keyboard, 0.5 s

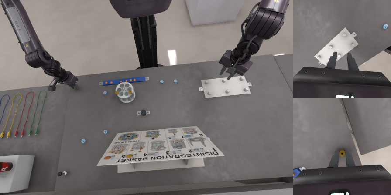R -514 772 419, 0 100 0, -97 0 23, 19. L 327 633 377, 0 100 0, -74 0 67, 30. Base. Camera 790, -8 92 39, 100 9 0

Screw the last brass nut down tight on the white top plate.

R> d31 r23 s2 q10 x5
